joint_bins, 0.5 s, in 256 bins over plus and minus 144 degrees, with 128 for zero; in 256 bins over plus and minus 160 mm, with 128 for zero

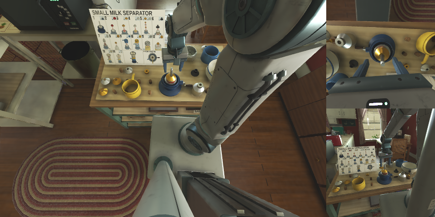R joints -44 6 -25 127 3 47 8, 394 124 184, 0 -1 -100, -16 99 -1, 69. Torso joints 453. Base. Head 3 69. Camera -21 153 678, 36 2 -93, 5 -100 0

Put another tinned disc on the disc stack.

133 117 125 126 122 140 159 159 128 128 128 128 128 128
